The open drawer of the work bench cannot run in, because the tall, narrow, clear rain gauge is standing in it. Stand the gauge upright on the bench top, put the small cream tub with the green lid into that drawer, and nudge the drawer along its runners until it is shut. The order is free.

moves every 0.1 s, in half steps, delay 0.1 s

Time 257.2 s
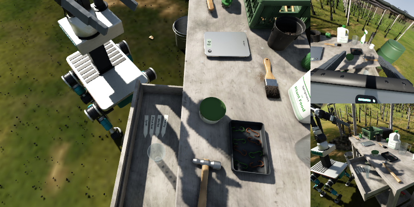C562 R476582354577541451455480413128e392543471

hold
R500512494
R502530486502502500500
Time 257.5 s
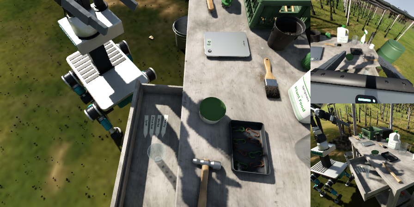C562 R476582354577541451455480413128e392543471

R503560470504504500500
R505588454506508502500
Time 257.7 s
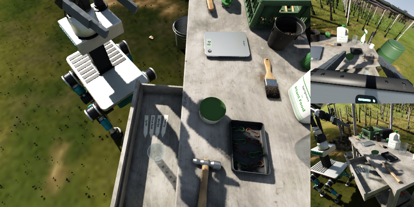C562 R476585352577541451455481413128e392542470

R507612442508510502500
R508626434510512502500
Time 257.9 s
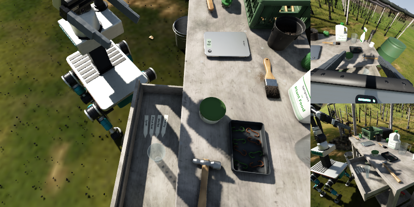C562 R477592349576542450453482414128e394541466

R508632434510514502500
R504634432512516504500
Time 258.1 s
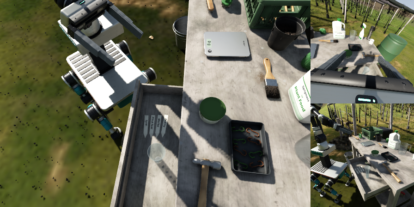C562 R478603343574544449450484415128e397540459

R506636432512518504500
R504636432514518504500
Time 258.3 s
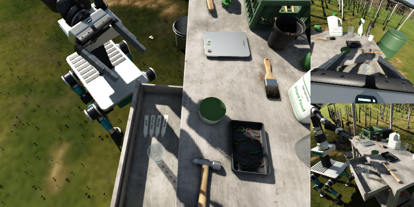C562 R478614338571547447447487416128e401539451

R506636432514518504500
R506632432514518504500
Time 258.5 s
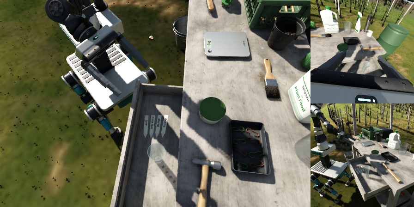C562 R479625332568550446443489419128e407539442

R506632432514520504500
R508632432512520502500
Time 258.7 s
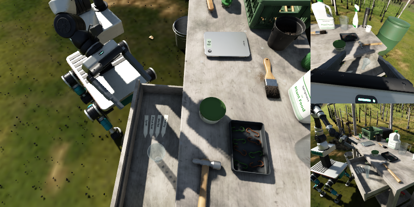C562 R479636326565553445439492421128e413541432

R510632432512518502500
R510632432512518502500
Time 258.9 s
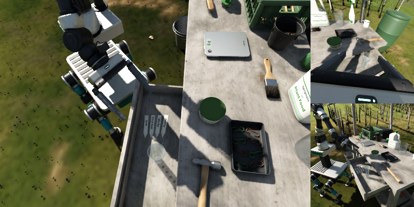C562 R480647321561555443435494425128e420544423

R512630432512516504500
R516630432512516504500
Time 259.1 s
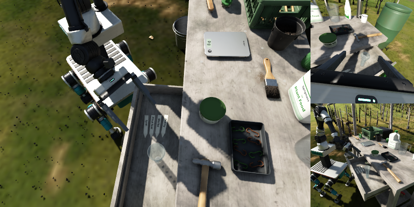C562 R481658315558558442431497428128e426549414

R518622432510514502500
R520612436508512502500
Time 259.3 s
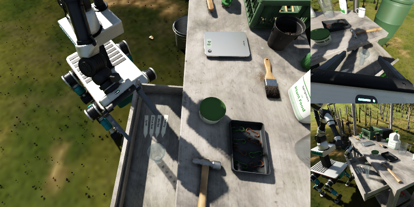C562 R482669309554561442428498431128e432555405

R519588446
R519566458504506502500
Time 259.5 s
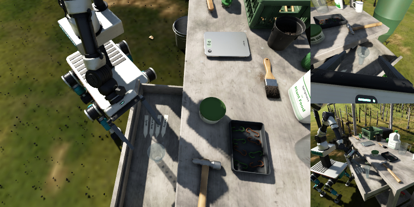C562 R484678304552562442426499433128e437561398

R515540472
hold
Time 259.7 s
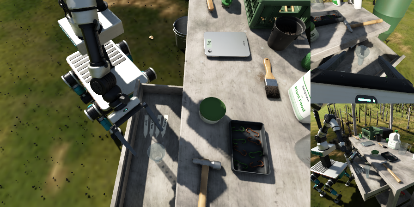C562 R486684300551563442425500434128e440567394

hold
hold
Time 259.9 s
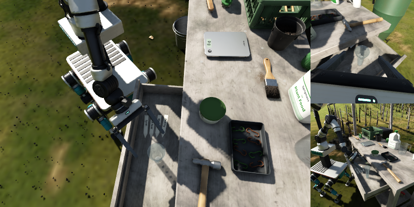C562 R486685299551563442425500434128e441569392

R502500498500500500480
R506502496
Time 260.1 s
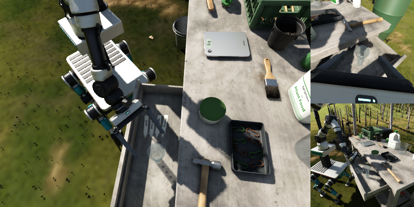C562 R486685299551563442425500434126e442569392

R512508488
R527526473
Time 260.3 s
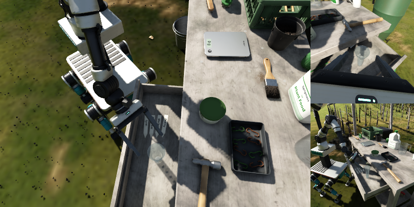C562 R487685299551563442425500434108e442569392

R539544457
R545554449
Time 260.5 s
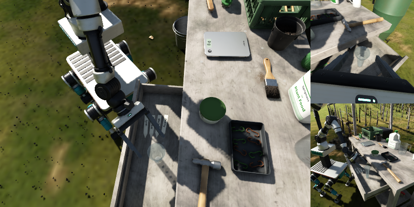C562 R489687297551563442425500434108e443571391

R543552451
R535542461
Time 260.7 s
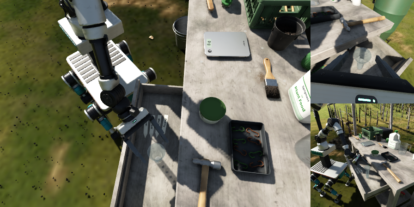C562 R493692292551564442425500434108e445576387

R525532471
R514520482498500498500
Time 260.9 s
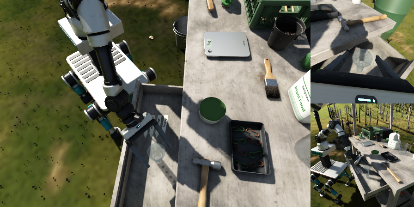C562 R496696289551564442425500434108e446581385

hold
hold
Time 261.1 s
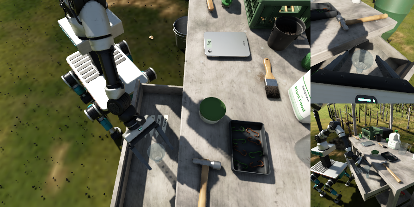C562 R497697288551563442425500434108e447584383

hold
hold
R500500500500500500460
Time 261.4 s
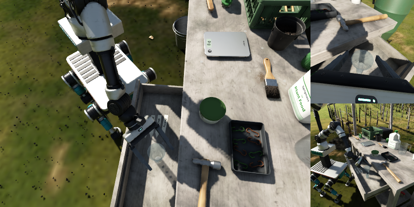C562 R497697287551563441425500434108e448584383

R500500500500500500460
R500500500500500500465
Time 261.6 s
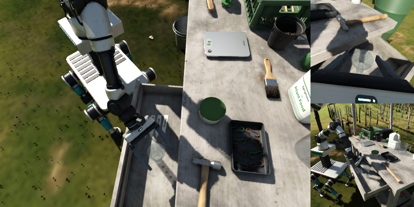C562 R497697287551563441425500434102e448584383

hold
hold
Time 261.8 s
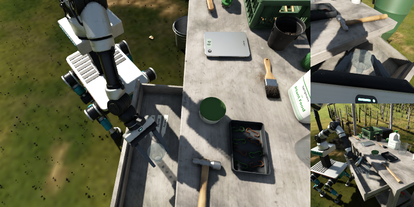C562 R497697287551563441425500434070e448584383

hold
R502482500
R506460500
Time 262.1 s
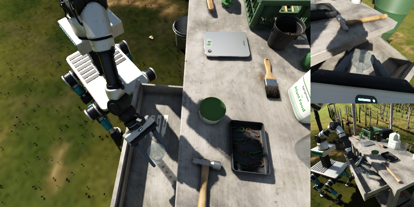C562 R497697288551563441425500434070e448584383

R512426500
R516400500
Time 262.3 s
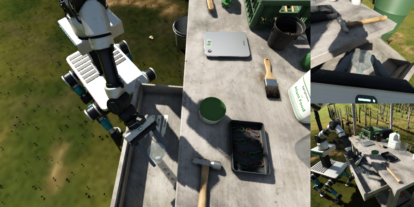C562 R498694287551563441425500434070e447583384

R520380503
R520372503
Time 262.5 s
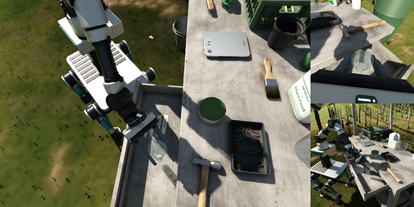C562 R499686288551563441425500434070e445578386

R526376505502498500500
R530384505
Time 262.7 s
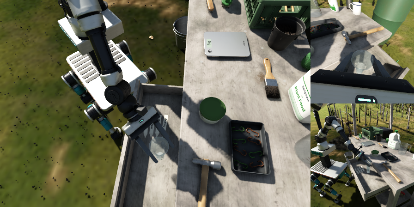C562 R501675288551563441425500434070e441572389

R532398503500498500500
R534416501498498500500e466476511
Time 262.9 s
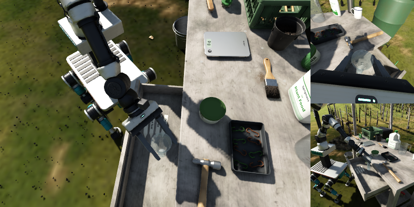C562 R503666288552563442425501434070e434567390

R534434501e515482528
R536444501e551484541
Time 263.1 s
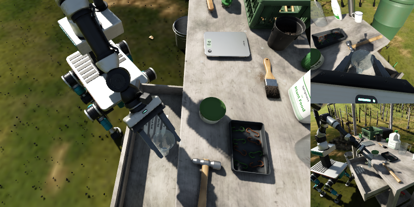C562 R506659288552563442425500434070e429565390

R546446505500498500500
R570440508
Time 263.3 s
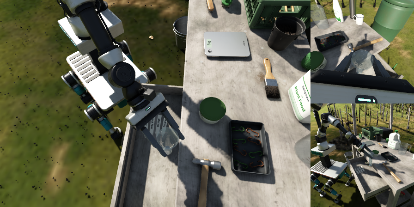C562 R509654289552563442426500433070e433563393

R598446510
R620458513500498500500
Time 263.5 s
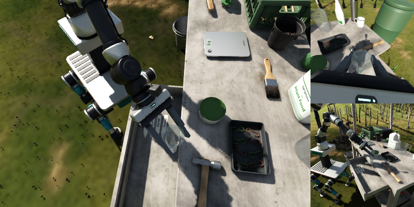C562 R515649289553563442426500433070e438563397

R630478513
R632498513
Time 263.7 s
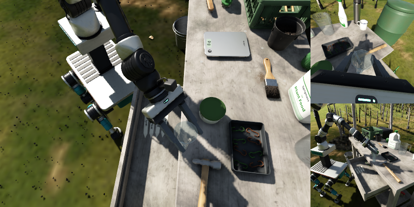C562 R525646290553563443427500432070e447565401

R630516513
R614534513500500500500
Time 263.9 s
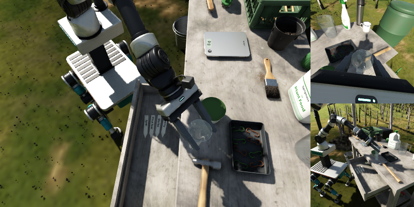C562 R536646291553563443427500432070e455569403

R590546508
R560552506
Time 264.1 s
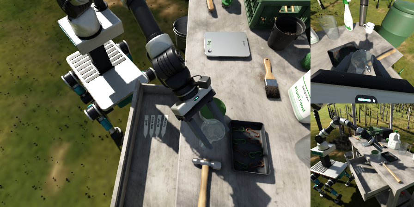C562 R545649292553563443427500432070e463575404

R534550503
R516538500
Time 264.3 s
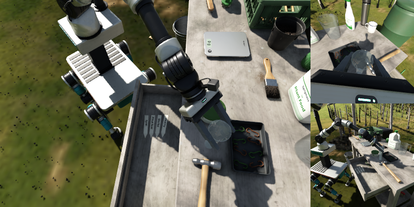C562 R550653293553563443427500432070e467581404

R506528500
hold
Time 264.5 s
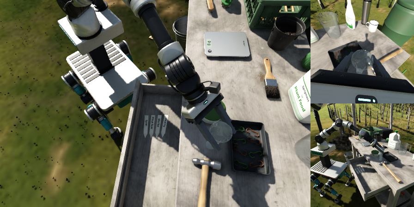C562 R551657293553563443427500432070e469583404

hold
hold
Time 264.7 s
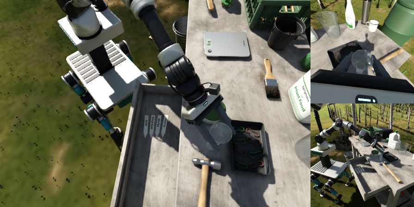C562 R551658293553563443427500432070e469584403

hold
R500502502
R500502502500500500540
R500502502500500500540
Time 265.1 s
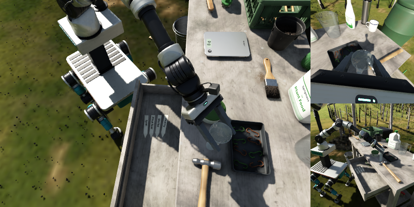C562 R551658293553563443427500432070e469584403

R500502500500500500540
R500500500500500500533
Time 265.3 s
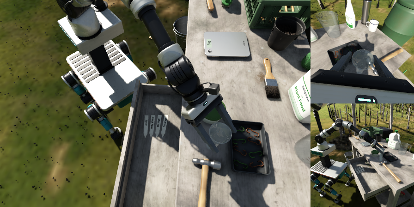C562 R551658293553563443427500432096e468583403

hold
R500500500
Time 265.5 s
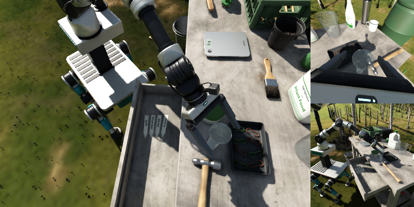C562 R551658293553563443427500432128e468583403

R494500504
R482500518
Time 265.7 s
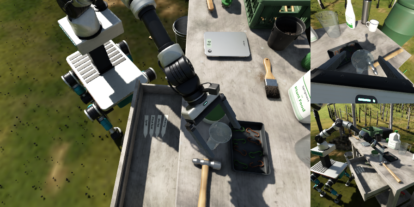C562 R551658293553563443427500432128e468583403

R467500537
R450502563
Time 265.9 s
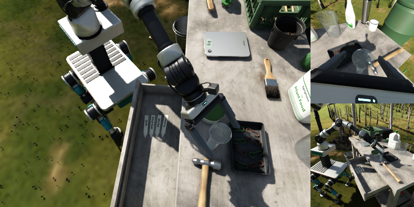C562 R551658294553563443427500432128e468582403

R446508587
R455520613502502502500
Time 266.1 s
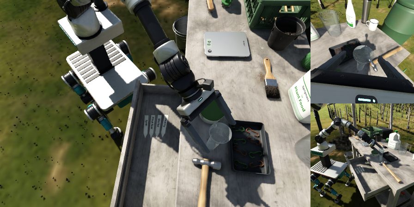C562 R547658298553563443427500432128e464577404

R473528631502504502500
R492538642502506502500
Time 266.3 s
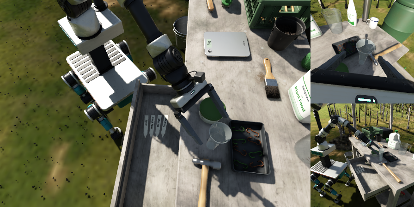C562 R542659306553563443426500432128e456569404

R505542638502506502500
R513542626502506502500e509484538
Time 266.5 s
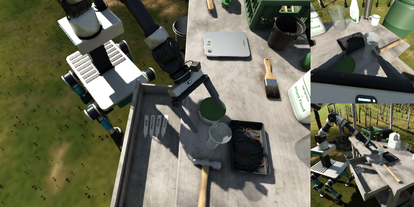C562 R541662317551563442425500434128e451565405

R517538608502506502500e523492541
R514530582
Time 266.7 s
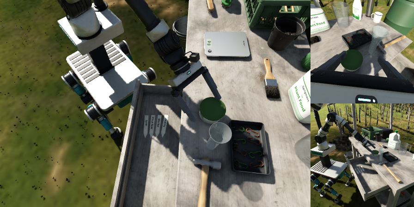C562 R542665328550563441424500435128e451563407

R511522556502504502500
R505512530
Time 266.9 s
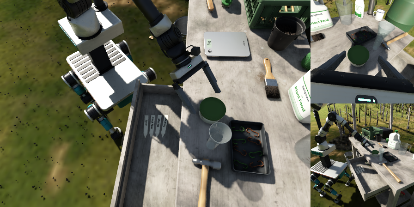C562 R543668336549564441423500436128e453562411

hold
hold
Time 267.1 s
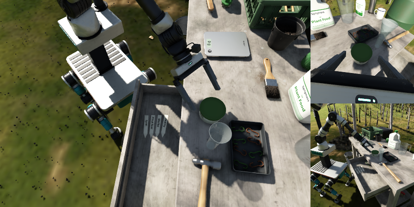C562 R544669340548564440422500437128e454562412

R500500500
hold
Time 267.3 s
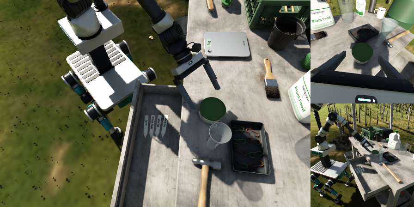C562 R544670340548565441422499437128e454562412

hold
R508508490
R516516480
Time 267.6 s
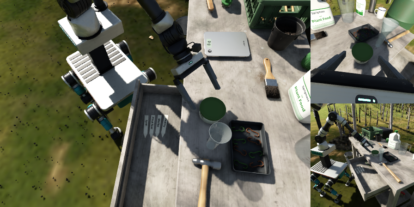C562 R544670340548565441422499437128e454562412

R531536463
R541550451500500498500
